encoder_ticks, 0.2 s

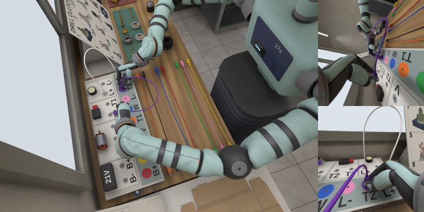R joints 59 58 -58 108 36 -63 141, 618 -154 46, 38 58 -72, 85 -52 3, 0, tips 14 31 104, 13 49 106, 6 38 52. L joints 75 27 -41 55 130 -68 -78, 656 -14 92, 38 -46 -80, 32 88 -35, 1, tips 13 -29 104, 13 -49 106, 6 -37 55. Torso joints 181. Base. Camera 589 328 746, -11 -44 -89, -95 30 -3
2717,2709,1393,3273,2456,1329,3657,0,14,31,104,13,49,106,6,38,52,2902,2357,1577,2669,3532,1273,1158,1,13,-29,104,13,-49,106,6,-37,55,181,0,0,2048

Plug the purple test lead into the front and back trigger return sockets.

2717,2709,1392,3272,2457,1330,3655,0,17,57,91,19,19,90,6,37,52,2887,2385,1570,2720,3511,1337,1254,0,14,-36,102,14,-41,104,6,-37,55,181,0,0,2048
